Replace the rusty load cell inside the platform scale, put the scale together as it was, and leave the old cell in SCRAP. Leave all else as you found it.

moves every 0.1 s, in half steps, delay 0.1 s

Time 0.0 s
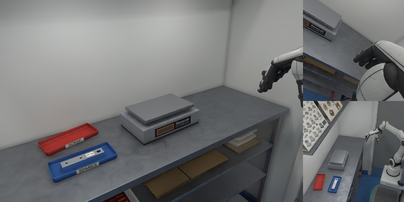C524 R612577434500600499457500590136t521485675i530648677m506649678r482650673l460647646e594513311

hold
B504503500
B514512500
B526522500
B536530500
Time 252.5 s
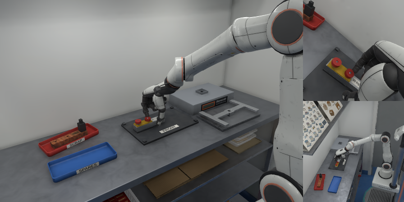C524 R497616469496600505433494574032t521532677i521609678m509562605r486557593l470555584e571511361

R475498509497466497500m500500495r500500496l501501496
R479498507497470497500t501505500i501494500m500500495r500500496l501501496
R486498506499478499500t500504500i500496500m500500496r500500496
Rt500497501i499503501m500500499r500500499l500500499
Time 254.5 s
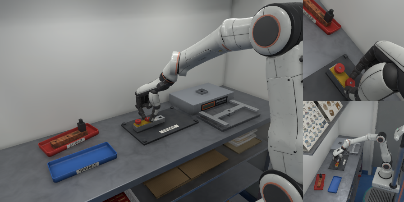C524 R491616472498600502417497555007t522546676i522587677m509562598r486557587l470556578e566513371

Rm500500496r500501496l500501497
Rm500500496r499501496l500501497
R501498499500504503500m500500496r499501497l500501497
R501498499499516501500
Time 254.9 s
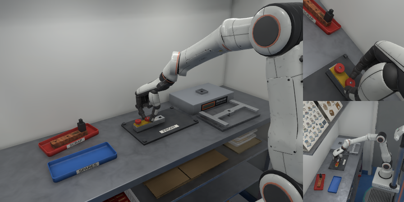C524 R491616472497600502417497555007t522546676i522587677m510562593r486558582l470558574e566513371

R501498499500526500500m500502498r500502498l500501498
R501498499501530499500
R501498499501530499500
R501498499500530500500
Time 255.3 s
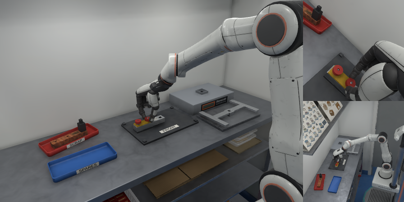C524 R491616472497600501427497569008t520546676i523587677m510563590r486560580l469559572e567513368

R501498499501532501500
R503498500503532500500t507523493m500501499r499501499
R503498500501532499500
R503498500500532500500t509523493i502479493
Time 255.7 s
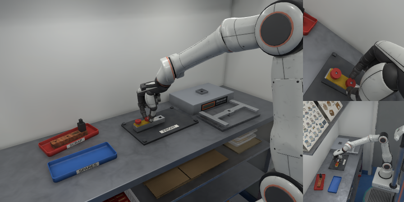C524 R491616472498600503447496585008t517546676i523587677m510564589r486560579l469559572e567512365

R503498500500534500500
R503498500501534499500
R503498500501532499500t510523493r500501500
R501498499499532499500
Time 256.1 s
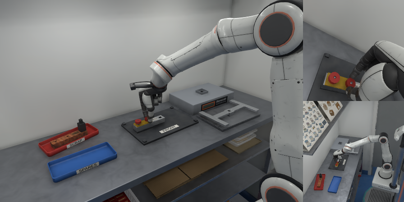C524 R491616472498600503469496595008t517546676i522587677m510564589r485561579l469559572e565512364

R503498500499528499500
R501498499501516499500
Rt511524492i503480493
R503498500500498500500
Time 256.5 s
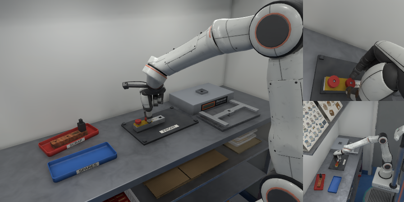C524 R491616472499600504484496599008t518546676i522587677m510564589r486561579l469559572e563512365

hold
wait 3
Rt508516496i502487496
Rt502504499i500497499
Rt500499500i500501500
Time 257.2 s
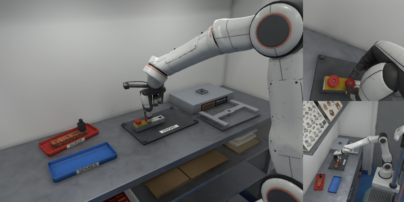C524 R491616472499600503483497598009t518546676i523587677m510564589r486561579l469559572e564512365

R501498499t500499500i499501500
Rt501498500i500502500
Rt501498500i500502500
Rt502493500i500506500m500500503r500499502l500499502
Rt502494500i499506500m500495506r500500505l501497507
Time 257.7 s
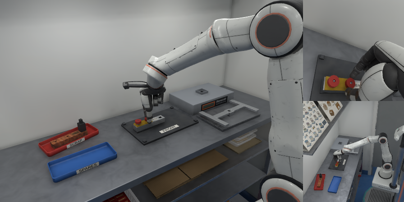C524 R491616472499600503483497599013t518543676i522590678m510564589r486561579l469559572e564512365

Rt502496500m499499508r500498505l501498505
Rm499500509r500497509l502497505
Rt501500500m500500504l501499506
Rm500500503r500501505
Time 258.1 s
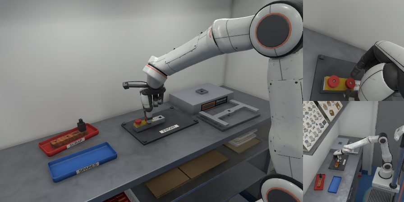C524 R491616472499600503483497599021t520537676i522596678m509562597r486559586l469556578e564512365

R501492499m500500503r500500503l500501504
R501478499r500499502
R501462499m500500503r500499502
R501458499m500500503
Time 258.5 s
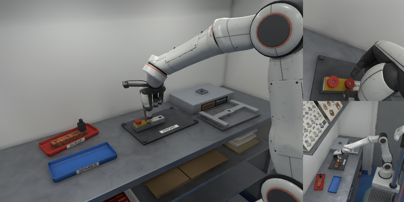C524 R491615472499600503483497599021t521537676i522597678m509562601r486558592l470556584e564512364

R501462496500496500500t501494500i500505500m500500503r500500501
R499470490501488501500t501489500i500510500
R493478484501478501500t501488500i500511500
R490488479501470501500
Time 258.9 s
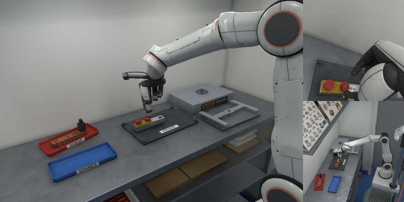C524 R490606471499600504481496598025t521534676i522599678m509562605r486557594l469556584e566511361

R490494476503466503500
R491496475504464501500
R490496476504466501500
R493498482503474503500
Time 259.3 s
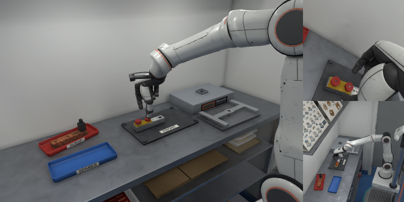C524 R488604466497600506456494590040t522524676i522609678m509562605r486557594l470556584e570510358

R496498487500482503500
hold
hold
hold
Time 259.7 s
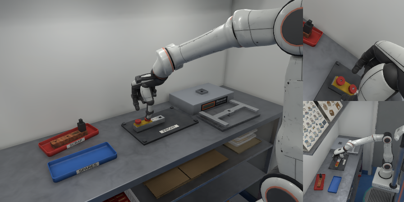C524 R486604463496600506444492582040t522524676i522609678m509562605r486557594l470556584e571510356

R489512492501498501500
R479526484
R484538487
R496538496
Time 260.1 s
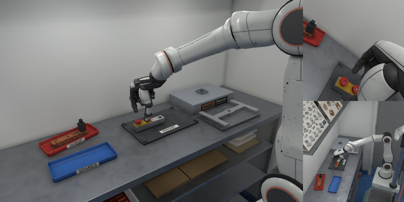C524 R483607462495600507443492582040t522524676i522609678m509562605r486557594l470556584e570510357

R501536499
R503530500500500503500
R503516500
hold
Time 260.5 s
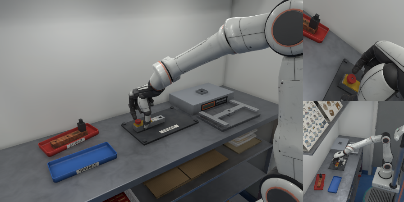C524 R483615462495600507443491582040t522524676i522609678m509562605r486557594l470556584e568511359

hold
R501498499
R504498499
R523498491
R542498486
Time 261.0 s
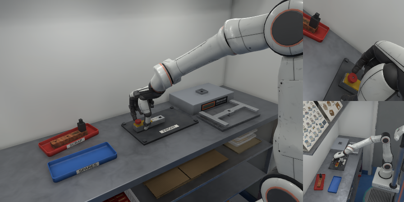C524 R483616461494600507443491582040t522524676i522609678m509562605r486557594l470556584e568511359

R545498483
R537498483
R520498477i500493500
R507500473i501492500
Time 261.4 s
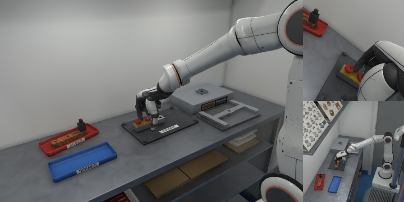C524 R490616459494600507443491582043t522524676i521614678m509562605r486557594l470556584e573510354

R490500473i501493500
R479500473i502495500
R463500477
R456500485
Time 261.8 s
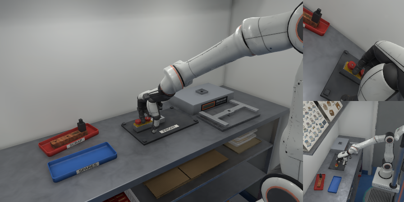C524 R491615454494600507444491583037t522524676i520603677m509561605r486557594l470556584e575509351

R460500500i501507501
R470500510i500509501
R483500520i500511501
R496500524i499509501
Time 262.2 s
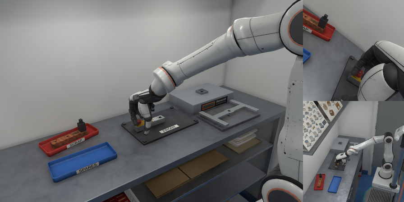C524 R483615452494600507443491582036t522524676i523601678m509562605r486557594l470556584e572510354

R510498527i499507500
R523498525i498503500
R534498520
R541498510i498497500
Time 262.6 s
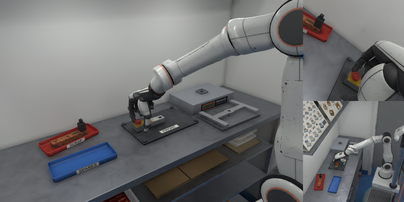C524 R483616458494600506442491581043t522524676i523615678m509562605r486557594l470556584e570510357

R538498499i499494500
R533498487i500492499
R518500479i500491499
R507500473i501491499
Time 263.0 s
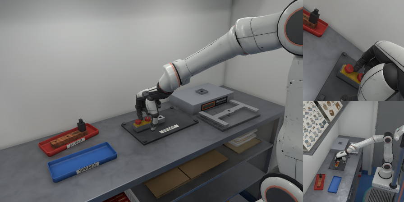C524 R490615459494600507443491582044t522524676i520616678m509562605r486557594l470556584e573510354

R491500472i502492500
R479498473i502494500
R465498479
R459500487i502503501
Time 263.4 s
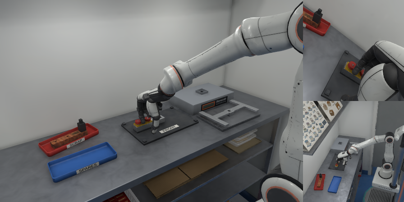C524 R491615455494600507444491582038t522524676i520605677m509561605r486557594l470556584e575509352

R463500500i501506501
R469500509i500509501
R482498518i499511501
R496498524i499509501
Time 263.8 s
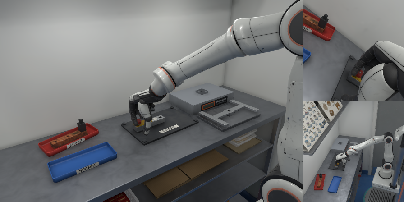C524 R483616453494600507443491582037t522524676i523602677m509562605r486557594l470556584e572510354

R511498528i499507501
R525498525i499504500
R535498518
R541498510i498497499
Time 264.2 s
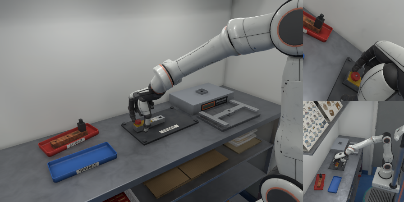C524 R483615458494600506442491581043t522524676i522615679m509562605r486557594l470556584e570510357

R537500497i498493500
R531500489i499491500
R520500480i501491500
R507500473i502492499
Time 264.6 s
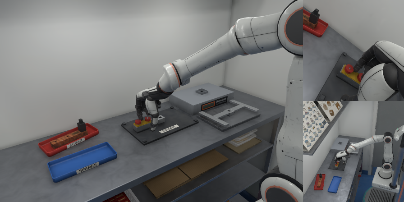C524 R491615459494600507443491582043t522524676i519614678m509562605r486557594l470556584e573510355

R491498472i502495499
R479498473
R466498480
R459500487i501504501
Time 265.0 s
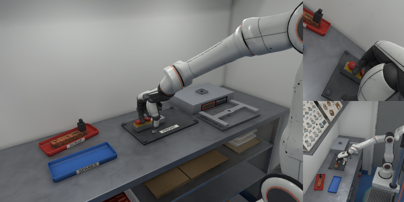C524 R490615454494600507444491582037t522524676i521603677m509561605r486557594l470556584e575509351

R463500500i500506502
R469498511i500510502
R482498521i499511502
R497498525i499509500
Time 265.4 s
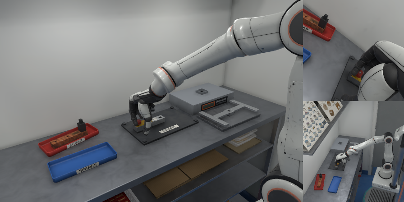C524 R483616453494600507443491582037t522524676i523604678m509562605r486557594l470556584e572510354

R513498527i499507500
R523498525i499505500
R518498516i498501500
Ri498498500
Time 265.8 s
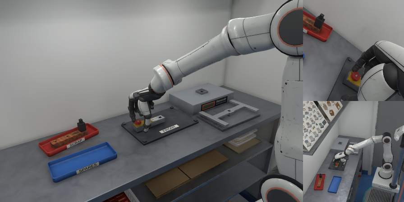C524 R483616458494600506442491581043t522524676i522615679m509562605r486557594l470556584e570510357

Ri499496499
Ri499494499
Ri500493499
R507498499i500492500
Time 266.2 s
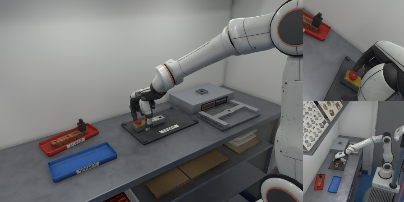C524 R484616459494600507443491581043t522524676i521615678m509562605r486557594l470556584e570510357

R511498500i500491500
R516498501i500490499
R517498500i500489499
R517498500i501488499
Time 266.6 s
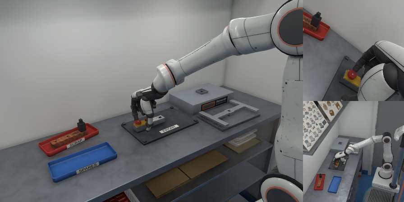C524 R485616459494600507443491581043t522524676i521615678m509562605r486557594l470556584e570510357

R516500499i501487499
R516500496i502487499
R514500491i502487499
R514500491
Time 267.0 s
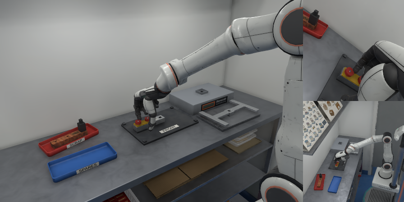C524 R488615460494600507443491582041t522524676i520611678m509562605r486557594l470556584e571510356

R513500493i503489499
R510500490
R508500489i502496500
R508500489i501499500
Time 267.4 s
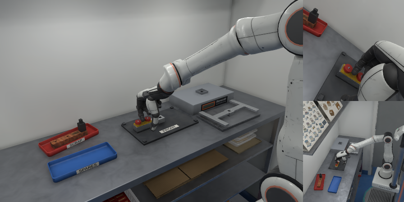C524 R491615459494600507443491582037t522524676i522602677m509562605r486557594l470556584e573510355

R508500489i501501500
R504500487i500503500
R500498489i499506501
R500498489i499506501
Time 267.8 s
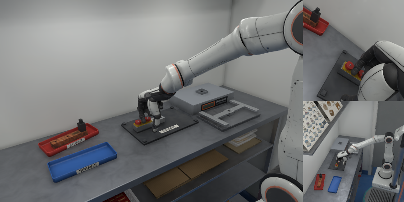C524 R492616457494600507443491582037t522524676i523602677m509562605r486557594l470556584e574509353

R499498487i499506501
R494498489
R490498490i500503500
R489498489
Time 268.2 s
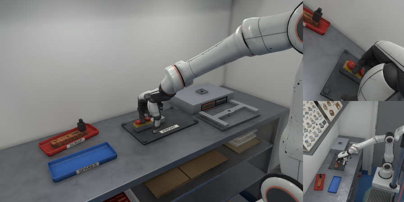C524 R492616455494600507444491582039t522524676i520608678m509562605r486557594l470556584e575509352

R486498489i502503500
R484498490i502505500
R484498493i502507501
R484498496i501509501
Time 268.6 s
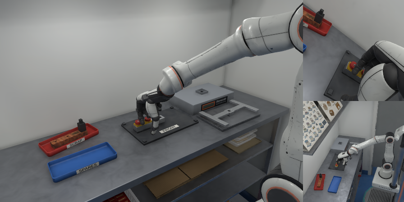C524 R490616453494600507444491582037t522524676i521604677m509562605r486557594l470556584e575509351

R486498497i500509501
R487498499i500510501
R487498499i500511501
R486498500i500512501
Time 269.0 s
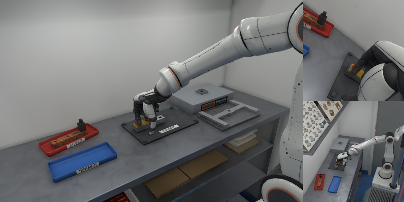C524 R488616451494600507443491582038t522524676i522604678m509562605r486557594l470556584e574509351

R486498503i500513501
R486498506i499514501
R487498507i498514500
R490498507i498511500
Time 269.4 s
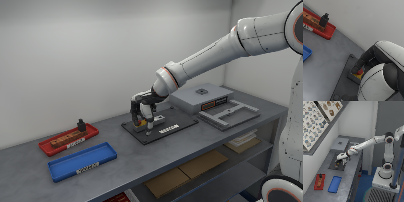C524 R485616451494600507443491582040t522524676i523609679m509562605r486557594l470556584e573510353

R493498507i498507499
R493498510i498504500
R493498510i498501500
R496500510i499497500
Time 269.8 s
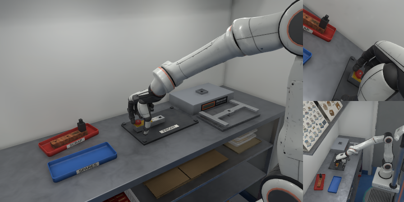C524 R483616452494600507443491581044t522524676i522618678m509562605r486557594l470556584e572510354

R499498510i501492500
R501498510i501492500
R503498511
R504498510i500496500
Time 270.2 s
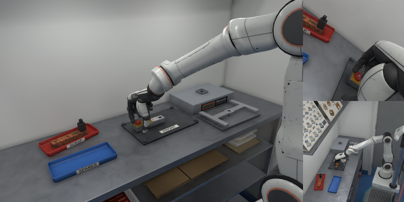C524 R482616455494600506443491582042t522524676i521613678m509562605r486557594l470556584e570510356

R507498510
R511498508
R513498510i499499499
R514498508i499498499
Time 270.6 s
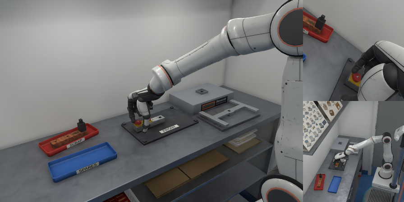C524 R482615457494600507442491581041t522524676i522610679m509562605r486557594l470556584e570510357

R516500507i499496499
R517500506
R518500504i498493499
R517500503
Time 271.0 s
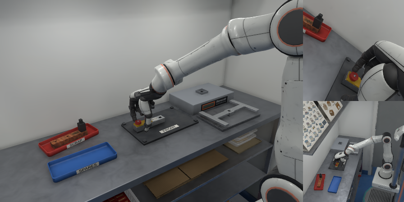C524 R484615459494600507442491581042t522524676i522613678m509562605r486557594l470556584e570510357

R516500501i499491500
R517502500i501490500
R517502497
R517502494i502490499
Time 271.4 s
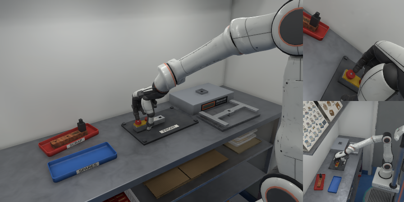C524 R486615460494600507443490581042t522524676i520612678m509562605r486557594l470556584e571510357

R516502493i502490499
R516504493i502490499
R513504493i502490500
R511502491
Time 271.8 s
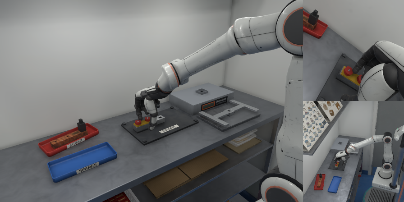C524 R489615460494600507443490582040t522524676i520609678m509562605r486557594l470556584e572510356

R511502489i502494500
R511502489
R508502489i501499500
R504500487i500501500
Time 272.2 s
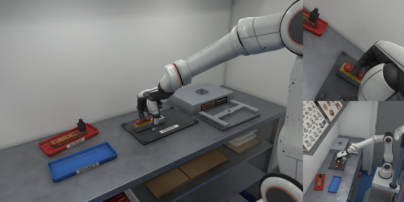C524 R491615458494600507443491582037t522524676i522602678m509562605r486557594l470556584e573510354

R501498487i499505500
R501498487i499506500
R500498489i499505500
R497498489i500504500
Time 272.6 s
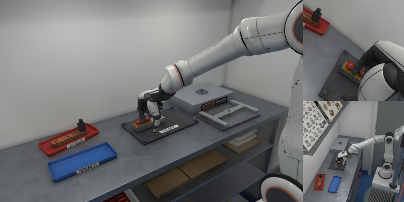C524 R492616456494600507443491582038t522524676i521606678m509562605r486557594l470556584e574509352

R493498490
R491496489
R487496487i502501501
R486496489i503502501
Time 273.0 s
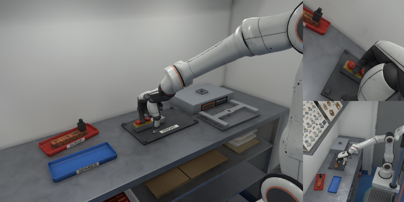C524 R492616454494600507444491582040t522524676i519608677m509562605r486557594l470556584e575509351

R483498492
R484498493i502507501
R486498494i501509501
R487498496i500509501
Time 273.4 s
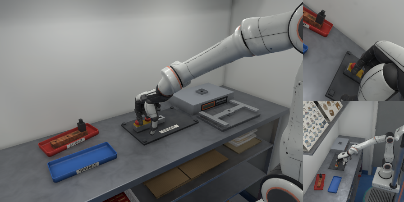C524 R489616452494600507443491582038t522524676i522605678m509562605r486557594l470556584e575509351

R487498499i499510500
R486498500
R484498501i499511500
R486500503i499512501
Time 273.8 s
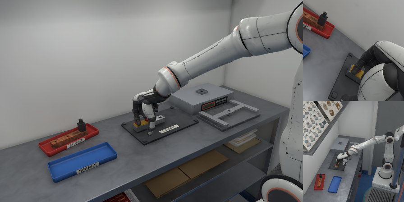C524 R487615451494600507443491582038t522524676i522605678m509562605r486557594l470556584e574509352

R486500503i499514501
R487500504
R489502509i499515501
R489502511
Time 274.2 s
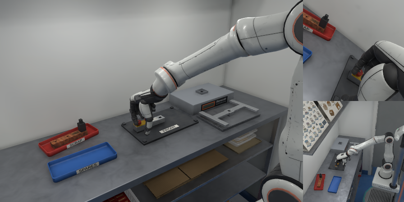C524 R484615451494600507443491582039t522524676i522606678m509562605r486557594l470556584e573510353

R492502508
R496498507i499502500
R497498508i500494500
R500498511i500491499
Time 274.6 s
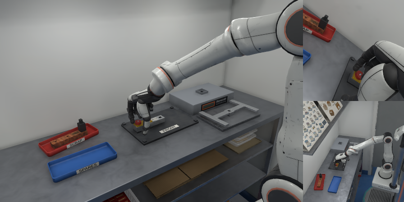C524 R482616453494600507443491582045t522524676i521620679m509562605r486557594l470556584e571510355

R500498511i500491499
R503498511
R507498510i500497500
R510498510i500498500
